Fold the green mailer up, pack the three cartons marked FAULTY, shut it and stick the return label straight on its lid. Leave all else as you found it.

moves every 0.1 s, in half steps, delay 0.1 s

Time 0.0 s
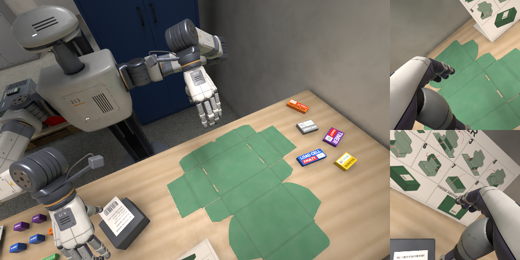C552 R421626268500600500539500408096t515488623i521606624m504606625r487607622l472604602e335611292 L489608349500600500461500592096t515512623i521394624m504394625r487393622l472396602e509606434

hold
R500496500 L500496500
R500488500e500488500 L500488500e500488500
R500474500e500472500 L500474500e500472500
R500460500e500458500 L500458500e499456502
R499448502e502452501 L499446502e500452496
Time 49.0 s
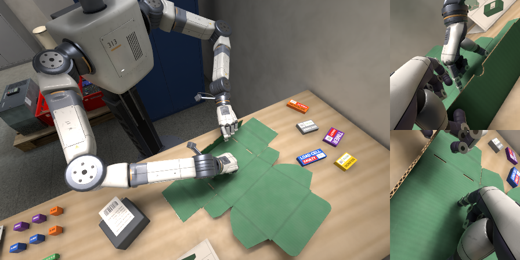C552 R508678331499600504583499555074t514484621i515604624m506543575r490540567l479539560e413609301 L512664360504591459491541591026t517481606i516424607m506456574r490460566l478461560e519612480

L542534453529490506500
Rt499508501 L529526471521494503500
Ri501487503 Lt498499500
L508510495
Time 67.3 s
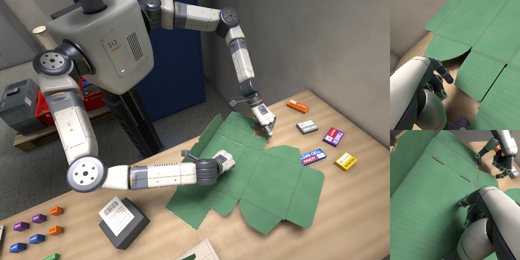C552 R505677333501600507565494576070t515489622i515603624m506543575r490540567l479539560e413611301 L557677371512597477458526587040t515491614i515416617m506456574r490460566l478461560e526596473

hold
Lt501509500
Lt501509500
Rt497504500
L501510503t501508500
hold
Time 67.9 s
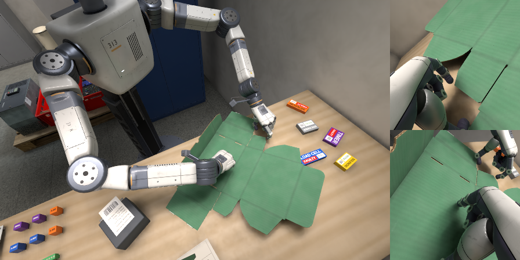C552 R505677333501600507565494576069t515489622i515604624m506543575r490540567l479539560e413611301 L557677371512597477458526587042t515493614i515416617m506456574r490460566l478461560e526596473

Rt498504501
Lt501506500
hold
hold
Lt501506500
Rt499504500
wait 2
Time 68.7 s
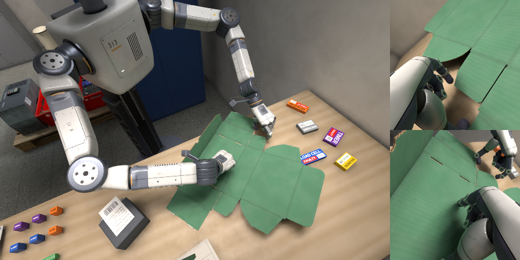C552 R505677333501600507565494576069t514489622i515604624m506543575r490540567l479539560e413611301 L557677371512597477458526587043t515494613i515416617m506456574r490460566l478461560e526596473

Rt499503501
hold
hold
hold
hold
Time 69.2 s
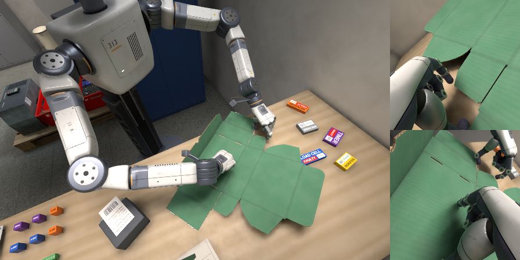C552 R505677333501600507564494576069t514489622i515604624m506543575r490540567l479539560e413611302 L557677371512597477458526587043t515494613i515416617m506456574r490460566l478461560e526596473

Rt500504501
Lt500506500
Rt500503500
R498512499 L502506501t500499498i500504494
R497520501499500502500 L503490502t501491494i500505493
R497530501494500506500 L505468503t501490494i500504493
R496534502493498508500 L495446504496500500500t501491496i501504496
R495534501497498505500t501503501 L475442511494502499500t500497499i500501499
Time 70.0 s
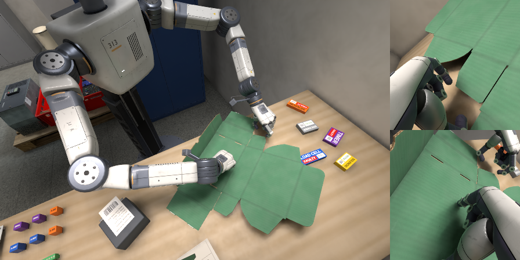C552 R505677333499600504565497576069t515489622i515604624m506543575r490540567l479539560e414610302 L557675372512597477458526587033t516486608i515421610m506456574r490460566l478461560e526595474

L443440518490504497500t501491498i501508497m500500498r500499498l501500498
R494530499502500501500 L422440526487506495500t500496499i500502499m501500500r500499500l501500499
L407442531485508494500t501500500m500500501e475512585
Ri500502500 L401448534485510494500t500503501m500500501r500500501l500500501e472510583
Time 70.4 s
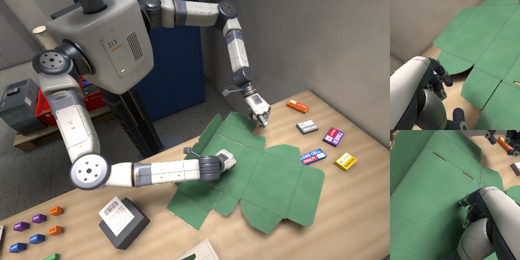C552 R505678333497600502565500576070t515489622i515605624m506543575r490540567l479539560e416610302 L548663375513595471460532586022t516478606i517427607m506456573r490459565l479461559e525593485

L396464534484516495500e468514574
L390482537486520496500t500501500e464520574
Ri501502500 L391492540486524496500e460522567
Rt502503501 L389496539486524496500e458524563
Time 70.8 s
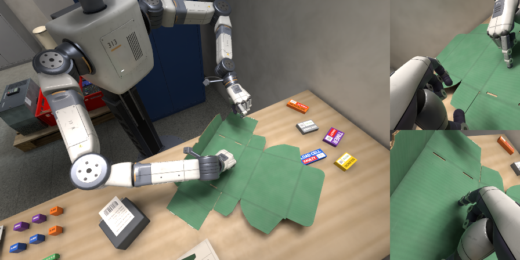C552 R505678333497600502565501576070t514489622i515606623m506543575r490540567l479539560e416609302 L527655382514591460469542585026t516481607i516425607m506456574r490460566l479461560e519596500

Ri501501500 L401510542484510495500e451536559
L409528544480494495500e443550553
L444556528483486497500e451562529
L489584498489492498500e466568494
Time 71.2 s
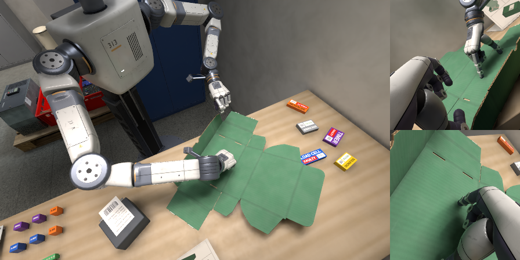C552 R505678333497600502565501576070t515489622i515605624m506543575r490540567l479539560e416610302 L507656390514585450477552582026t516481607i516425607m506456574r490460566l479461560e510603512

Rt503503500 L532584470497502501500
L555554458500514500500
Rt503503501 L562512446500530500500
L556496436500548500500
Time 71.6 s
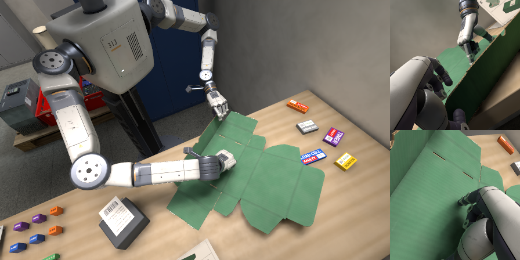C552 R505678333497600501565501576070t515489622i515606624m506543575r490540567l479539560e416609302 L509669387515583446477556580026t517481607i516425607m506456574r490460566l479461560e506613509

L539488426500560500500
Rt504504501 L516490421500564500500t499500500e526524420
Ri501501499 L487490423502566501500e526524409
Rt504503501 L463496429505566503500e526518401
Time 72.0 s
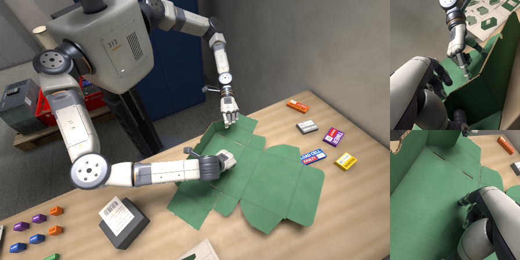C552 R505678333497600502565500576070t515489622i515605624m506543575r490540567l479539560e416610302 L515667375496583444506556582026t517482607i516425607m506456574r490460566l479461560e511615498

Rt503503501 L444500441510560506500e526506404
Ri500499501 L432506453515552506500
Ri500497501 L425514470518542508500
Ri500495502 L424520483519532507500
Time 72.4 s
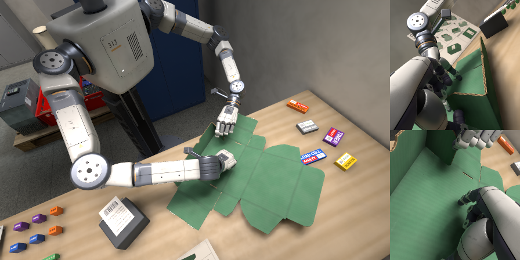C552 R505678333497600502565501576071t515489622i516606623m506543575r490540567l479539560e416610302 L505666364473585454537553576026t516482607i516425607m506456574r490460566l479461560e516617479

Rt503503501i500494502 L443520494515520506500
Ri500493502 L470512499508510502500
Ri501493502
Ri501492502 L501502498502500501500t501500500
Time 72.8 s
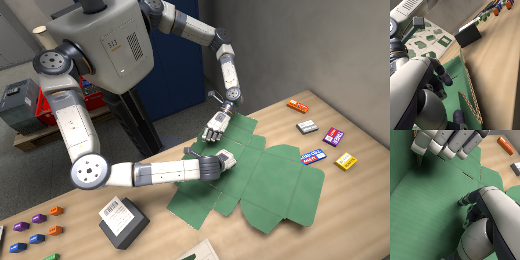C552 R505678333498600502564500576071t515488622i515605624m506543575r490540567l479539560e416610302 L493669363464587468547547574026t516482607i516425607m506456574r490460566l479461560e518616471

Ri501492502
Ri501491503
Ri501490503 L514500496497496501500
Ri501489503 L528494496494492499500
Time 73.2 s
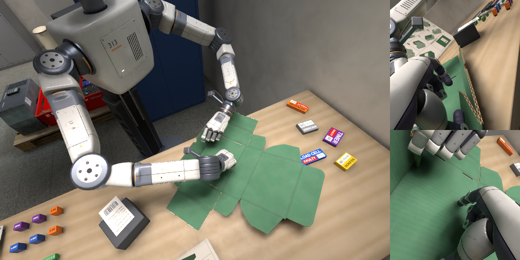C552 R505678334498600502564500576071t515488622i515604624m506543575r490540567l479539560e416610302 L493669363463588468547547575026t516482607i516425607m506456574r490460566l479461560e518616471

L540474498492490498500
Ri500489503 L543444502492490498500
Rt503504501i500489503 L533442503494492499500
Ri500488503 L518466501497496498500
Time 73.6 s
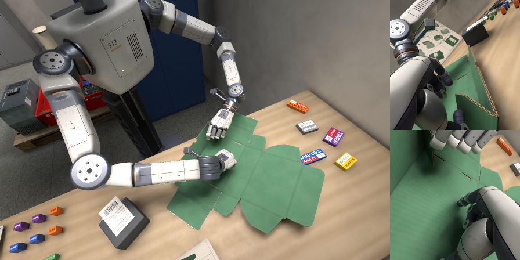C552 R505678334498600502564500576071t515488622i515604624m506543575r490540567l479539560e415610302 L499664363466586462544550575026t516482606i516425607m506456574r490460566l479461560e518614475

hold
Ri501489502
Ri501490502
hold
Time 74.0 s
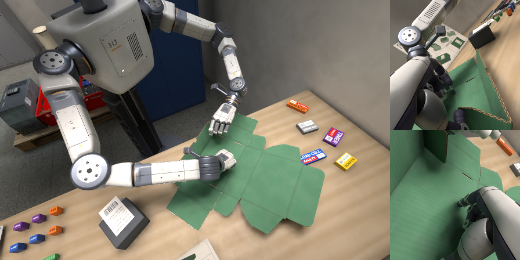C552 R505678334498600502564499577071t515488622i515603625m506543575r490540567l479539560e415610302 L501659363468586460543550575026t516482606i516425607m506456574r490460566l479461560e519612477

Ri501489503
Ri501488503
L503504495
hold
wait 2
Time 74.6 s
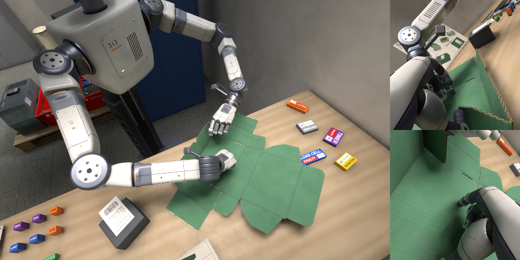C552 R505678334498600502564499576071t515488622i515603624m506543575r490540567l479539560e415610302 L501659363468586460543550575026t516482606i516425607m506456574r490460566l479461560e519612476

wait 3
L520472502498496499500
L543446507497494494500
L579444507496490484500
L605472504496486475500
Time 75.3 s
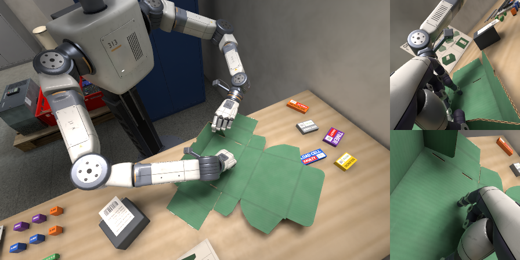C552 R505678334498600502564499576070t515488623i515603624m506543575r490540567l479539560e416610302 L506653364472586458542550575026t516482606i516425607m506456574r490460566l479461560e520610478

L623488500497484470500
L626498500496482467500
L621516495495476469500
L612540492493468473500
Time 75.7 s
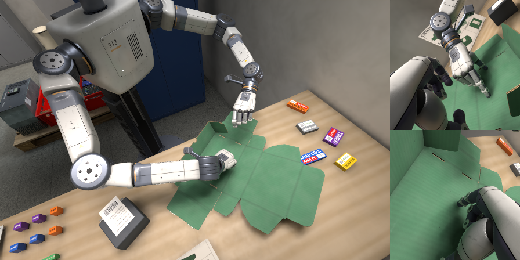C552 R505678334498600502564499576070t515488622i515603624m506543575r490540567l479539560e415610302 L529650365494588454543544579026t516482606i516425607m506456574r490460566l479461560e522604480

L606558486492460474500
L603570482491456476500
L598576479490456478500
L590580481491458481500
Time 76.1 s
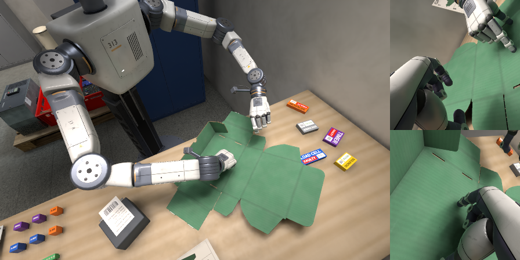C552 R505678334498600502564499576070t515488623i515603624m506543575r490540567l479539560e415610302 L550660362520585451529543586026t516482606i516425607m506456574r490460566l479461560e521608479

L563590484495472485500
L532596484
L500574472
L482532459
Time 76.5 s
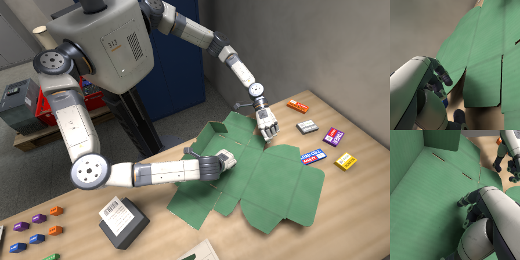C552 R505678334498600502564499576070t515488623i515603624m506543575r490540567l479539560e415610302 L561676360534581452519544588026t516482606i516425607m506456574r490460566l479461560e515620472

L469486470500502500500t501500500
L460462488499506502500
L454446499500510500500t501500500
L447446492504512500500
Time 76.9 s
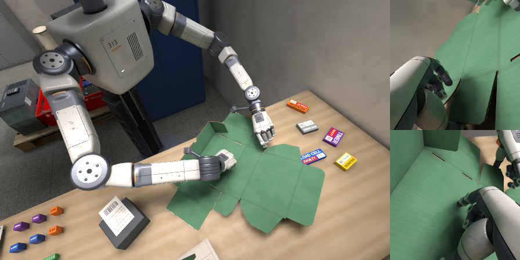C552 R505678334498600502564499576070t516488623i516603624m506543575r490540567l479539560e416610302 L555673356534581452521544587026t516482607i516425607m506456574r490460566l479461560e516620470

L443456475506514501500
L447468460509514505500
L452486444509514508500
Rt502504501 L461498433511514509500e507484432
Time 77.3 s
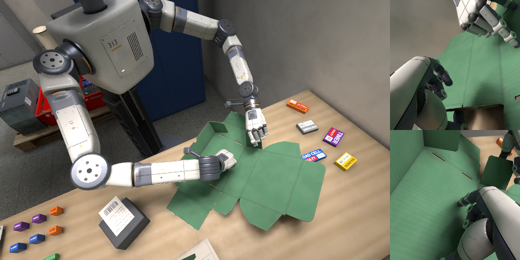C552 R505678334498600502564499576070t515488623i515603624m506543575r490540567l479539560e415610302 L544665351528583452529540587026t516482607i516425607m506456574r490460566l479461560e523607470

L467518430510512511500e492514428
L476534430507508511500e480532428
L483552441e473542435
L488558449501502505500e466550443
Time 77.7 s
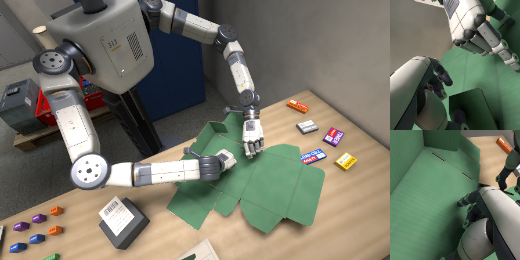C552 R505678334498600502565499576070t515488623i515603624m506543575r490540567l479539560e415610302 L537668339520587455532538587026t516482607i516425607m506456574r490460566l479461560e522607457

L494544471e475536467
L499522486e488518486
Lt501500500e498504499
hold
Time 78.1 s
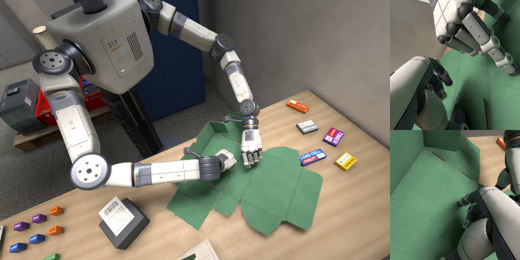C552 R505678334498600502565499576070t515488623i515603624m506543575r490540567l479539560e415610302 L536674334518588455532538587026t516482606i516425607m506456574r490460566l479461560e518613450

hold
L504502498
L504490505
L506472513
L505446526501500498500
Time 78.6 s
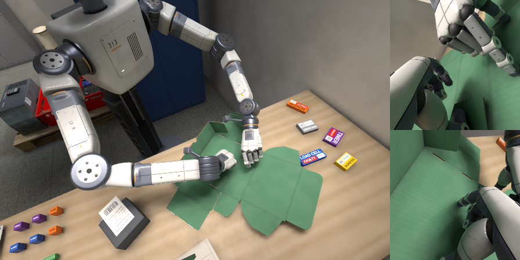C552 R505678334498600502565499576070t515488623i515603624m506543575r490540567l479539560e415610302 L536673335518587455532538587026t517482606i516425607m506456574r490460566l479461560e518613450

L499428537
L495416541499498497500t499500500
L491424539
L495450525
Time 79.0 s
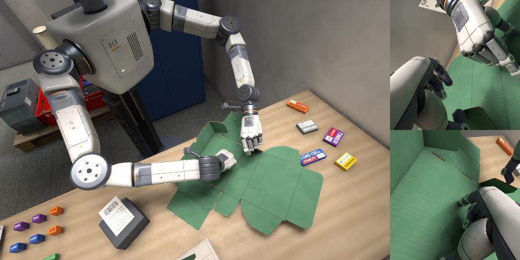C552 R505678334498600502565499576070t515488623i515603624m506543575r490540567l479539560e415610302 L535659342520587455532538587026t517482606i516425607m506456574r490460566l479461560e525599458

hold
Rt503504500
hold
hold
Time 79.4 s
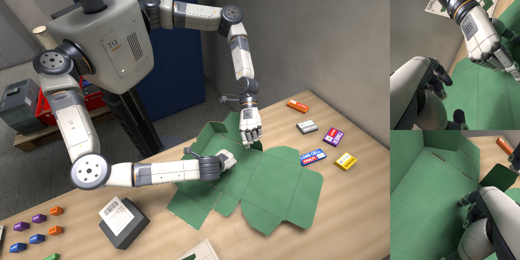C552 R505678334498600502565499576070t515488622i515603624m506543575r490540567l479539560e415610302 L534654345520587455532538587026t516482606i516425607m506456574r490460566l479461560e528590462

Rt504504501
Rt503505502
hold
Rt503505501
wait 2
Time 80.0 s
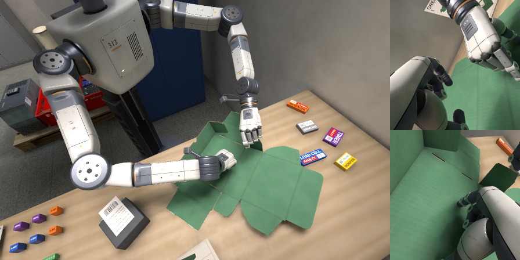C552 R505678334498600503565499576071t515487622i515603624m506543575r490540567l479539560e415610302 L534654345520587455532538587026t516482606i516425607m506456574r490460566l479461560e528590461

hold
Ri500488503
hold
hold
hold
hold
hold
hold
hold
hold
hold
Ri501488503
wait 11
R492502493501508503500 L509502545505510512500
R496474486501518503500 L515500592507520523500
R520450482501524503500 L522498632511526529500
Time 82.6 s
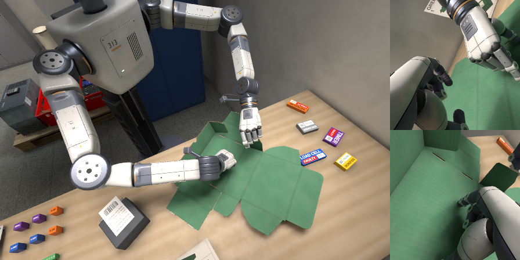C552 R505678333498600502565500576069t515489622i515603625m506543575r490540567l479539560e415610302 L534654346518588455533537587026t516482606i516425607m506456574r490460566l479461560e527592463

R549440480503524502500t499498501i500499500e527466497 L518490631508528530500
R574460474503522502500t497496500i499510497 L516492630510528531500
R585492466503522502500i499513497 L514498629510526531500
R576524473502518501500 L504514628507520523500
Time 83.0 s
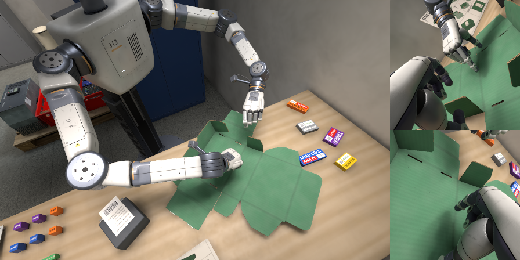C552 R512668329496600504576500565065t517489623i516595626m506543575r490540567l479539560e418605301 L537653371493591460540539583026t516482606i516425607m506456574r490460566l479461560e524599482

R552544482500514500500 L490528624
R526550492i500501500 L476540623
R508546498 L473546617
R501538498500500500500 L475566585502502501500
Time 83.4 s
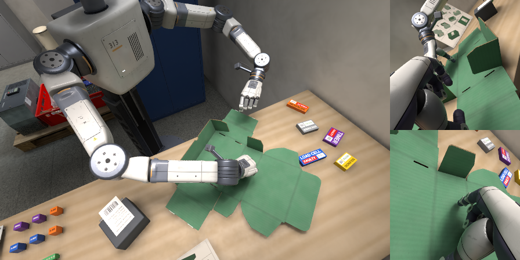C552 R523675325496600506582500557071t515488623i515605624m506543575r490540567l479539560e428608308 L535658394481591464543541580026t516482606i516425607m506456574r490460566l479461560e519599497

R498532499 L483586548
R498526499 L488600521
L490600508
Rt500503501 L485568486
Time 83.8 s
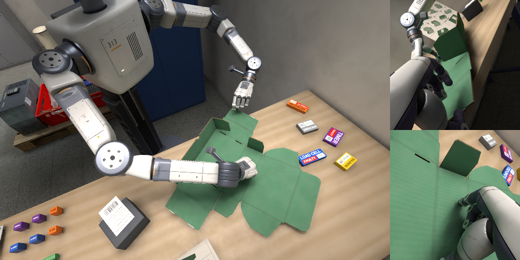C552 R524678326497600506582499557073t515486622i515605624m506543575r490540567l479539560e430610311 L531672407481591464544541580026t516482606i516425607m506456574r490460566l479461560e515603502

Ri501501500 L480528463
L489480447
Rt500504501 L505452447i500500501
L522426448
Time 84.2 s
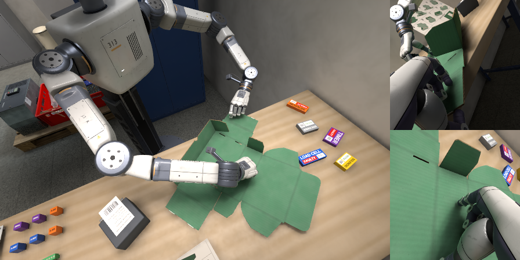C552 R524678325497600506582499557073t515486622i515605624m506543575r490540567l479539560e430610311 L528679402480591464544541580026t516482606i516425607m506456574r490460566l479461560e515608498

Rt499504501 L529416450
Rt499505501 L529410443
L523414433
L513420422
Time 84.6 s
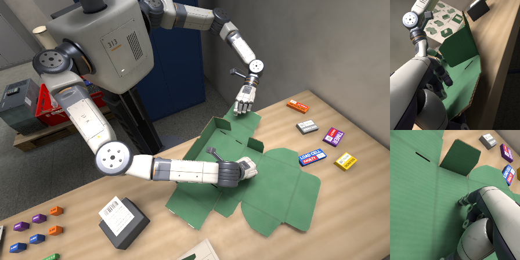C552 R524678325496600505582500557073t515486622i515606624m506543575r490540567l479539560e430610311 L532664393481591464544541580026t517482606i516425608m506456574r490460566l479461560e519602494

Rt500505501 L504426414
Rt500505501 L493438410
L483446406e522474439
L468458405
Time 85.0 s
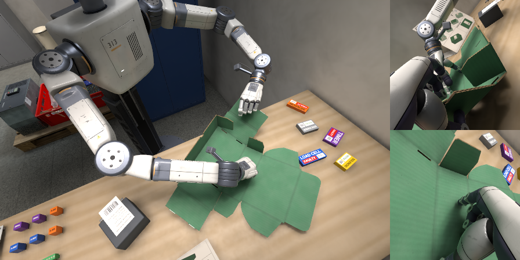C552 R524678325496600505582500557073t515487622i516607623m506543575r490540567l479539560e430609311 L533649378481591464544540580026t516482606i516425608m506456574r490460566l479461560e524598485

L458468406
Rt499505501i500498501 L447484404
L448496411
L465500438
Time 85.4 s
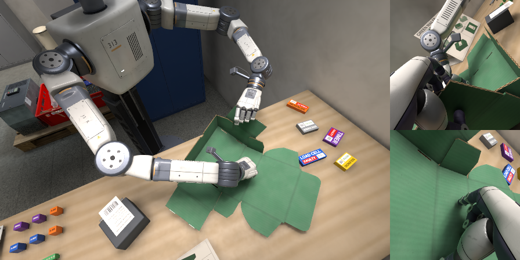C552 R524678325496600505582500557073t516487622i516607623m506543575r490540567l479539560e430609311 L525643361481592465544540580028t516483607i516425608m506456575r490460566l479461560e527594472

Lt500496499
L499500490m500502498
L502500497t499493497m500502498
Ri500499501 L513500513t499492497m500503498
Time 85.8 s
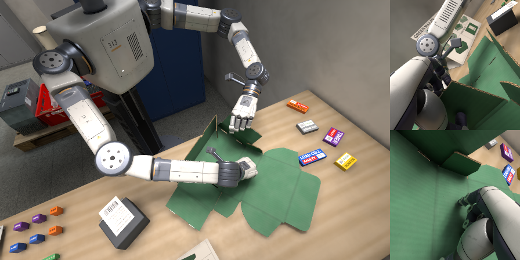C552 R524678325496600505582500557073t515487622i515606624m506543575r490540567l479539560e430610310 L520643354481592466544539581032t517486608i516425608m506454576r490460566l479461560e527594466

Ri500499501 L528494535t499492496
Ri499498501 L550478562t499492496m500503498
L561460573500500500500t499493496m500503497
Rt498505501 L555432553513500494500
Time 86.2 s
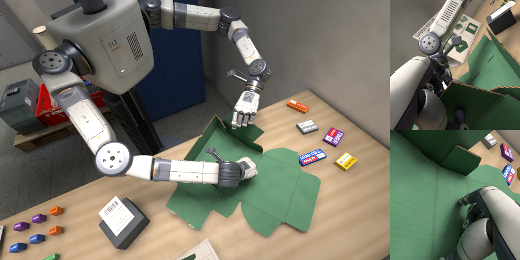C552 R524678325496600505582500557072t516487622i516606624m506543575r490540567l479539560e430609311 L524641359481592465544540581026t516482607i516425608m506456576r490460566l479461560e527593471

L535424523524500486500t500499499m500501499
L517436498526500487500t500503502m500499501
L507470492517500491500t501504502
L504492493t500504502
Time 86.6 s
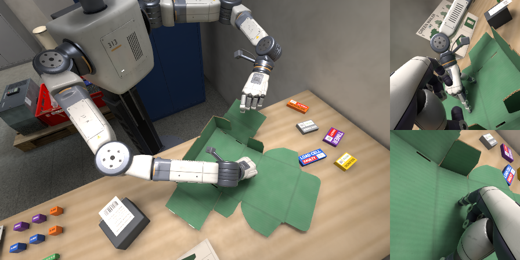C552 R524678325496600506582500557072t515487622i515606623m506543575r490540567l479539560e430610311 L531628367487596475546528584022t516478605i516425608m506458573r490460566l479461560e529582475

L505500496503500499500
Ri500497501
hold
hold
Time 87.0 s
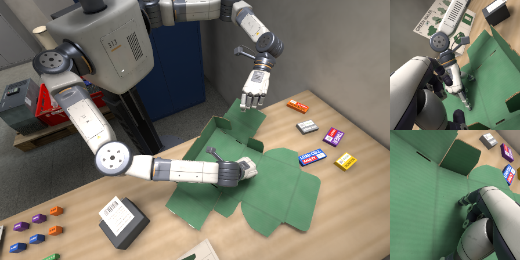C552 R524678325496600505582500557072t515487622i515606623m506543575r490540567l479539560e430610311 L531627367489597479546524585026t516482606i516425608m506457574r490460566l479461560e529579473

Ri501497501
Rt499505501
L506504497
Ri500496501
hold
Ri500496501
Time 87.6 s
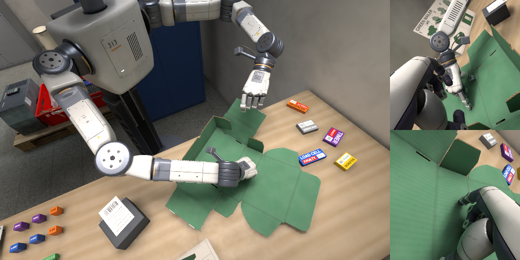C552 R524678325496600505582500557072t515487622i515606623m506543575r490540567l479539560e430610311 L532627366489597479546524585026t516482607i516425608m506457574r490460566l479461560e529579473

hold
Ri500494502
Ri500492502
Ri500491503
Ri501489503
Ri501488504
Ri501487503
Ri501486503
